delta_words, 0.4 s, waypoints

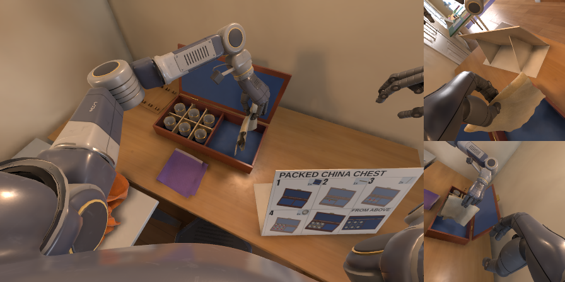R 416 279 265, -19 97 18, -69 -26 67, 42, tips 15 18 125, 24 75 125, 6 75 125, -10 40 66, -21 39 60. L 131 441 376, 0 100 0, -84 0 55, 0, tips 17 -45 120, 23 -59 125, 7 -58 124, -11 -43 56, -22 -42 51. Base. Head 9 59. Camera 1477, 0 86 52, 100 0 0

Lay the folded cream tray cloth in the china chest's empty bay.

R right 0 open 1t500500500i500500500m500500500l500500500 L right 37 down 6 away 6 cw 4t502481491i498515494m499512494r500500500l501501501
